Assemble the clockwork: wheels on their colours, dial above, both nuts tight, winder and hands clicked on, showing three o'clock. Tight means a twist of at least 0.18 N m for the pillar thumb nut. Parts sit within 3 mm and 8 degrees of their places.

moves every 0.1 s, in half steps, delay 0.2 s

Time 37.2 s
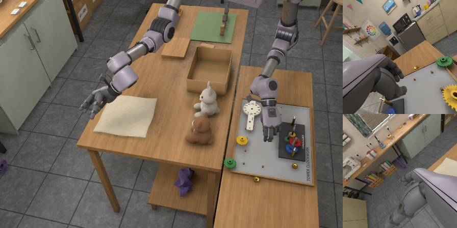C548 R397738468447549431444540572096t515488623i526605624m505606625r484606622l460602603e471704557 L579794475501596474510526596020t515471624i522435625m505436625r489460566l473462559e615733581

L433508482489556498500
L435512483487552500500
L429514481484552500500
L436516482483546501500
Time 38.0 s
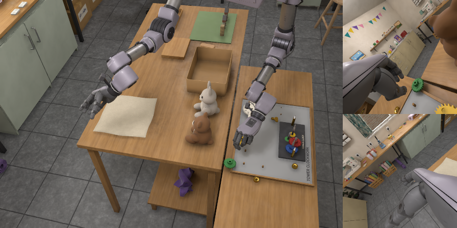C548 R397738468447549431444540572096t515488623i526605624m505606625r484606622l460602603e471704557 L551799467479589460571542557020t515471624i522435625m505436625r489460566l473462559e609737567

hold
hold
hold
hold
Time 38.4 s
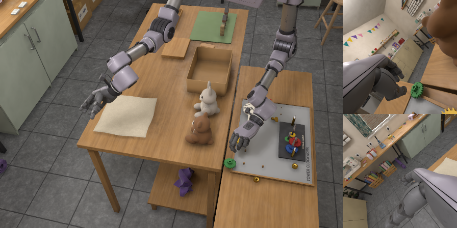C548 R397738468447549431444540572096t515488623i526605624m505606625r484606622l460602603e471704557 L549800466476587458573545551020t515471624i522435625m505436625r489460566l473462559e611737565

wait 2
L486512485516500490500t500503500i500498500m500497500
L472524471534500479500
L466530463544500474500
L474536469546500471500
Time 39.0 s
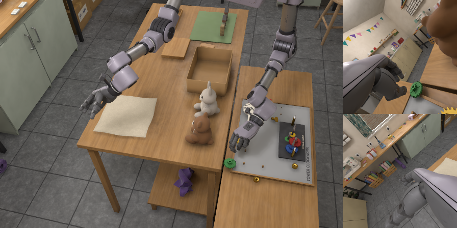C548 R397738468447549431444540572096t515488623i526605624m505606625r484606622l460602603e471704557 L549802465478590462574541553021t515471624i522435625m505435625r489460566l473462559e609738563

L486538480539500476500
L488536487530500481500
L495534496516500487500
L498526499
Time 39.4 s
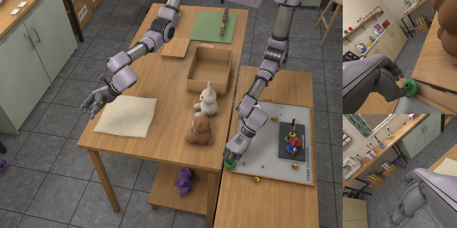C548 R397738468447549431444540572096t515488623i526605624m505606625r484606622l460602603e471704557 L544809460495600493579509561025t515473624i522433625m505433625r489460566l473462559e596738547

L502518501
L500510500
hold
hold
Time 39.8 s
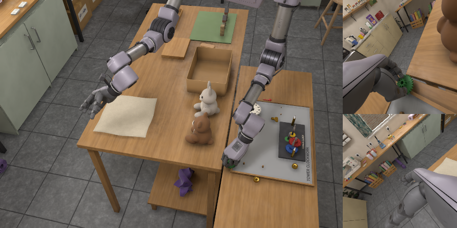C548 R397738468447549431444540572096t515488623i526605624m505606625r484606622l460602603e471704557 L543816459500600500579500561025t515473624i522433625m505433625r489460566l473462559e592737541

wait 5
Lt500497500i500503500m500502500
Lt500494500i499506500m500506500
L500502500t500491500i500504500m500509500
Lt500497500i500505500m500504500
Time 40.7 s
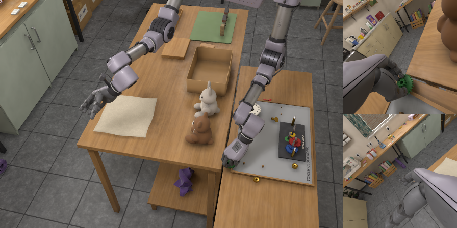C548 R397738468447549431444540572096t515488623i526605624m505606625r484606622l460602603e471704557 L543816459500600500579500561024t515473624i522434625m505433625r489460566l473462559e592737541

Li500505500m500504500
Lt501495498i500503499m500501499
Lt501487496i500505498m500504498r500500497l500500497
Lt502485496m500504498
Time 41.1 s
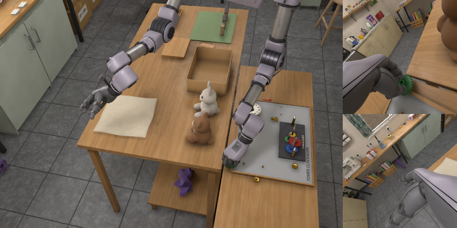C548 R397738468447549431444540572096t515488623i526605624m505606625r484606622l460602603e471704557 L543816459500600500579500561014t515468624i522439626m505440625r489460566l473462559e592737541

Lt501490497r500500497
Lt501490497i500506498r500500497l500500498
Li499507498m500505498l500500498
Lt501488496i499508497m500506497r500500497l500500498
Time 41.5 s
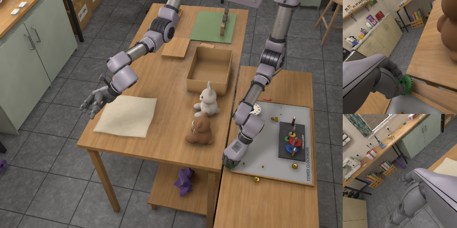C548 R397738468447549431444540572096t515488623i526605624m505606625r484606622l460602603e471704557 L543816459500600500579500561011t515465623i522439625m505441624r489460563l473462557e592737541

Lr500499497l500500498
Lt502487496m500506498l500499498
Li499508498r500499498l500499498
L500490500t502486496m500506498r500499498l500499498
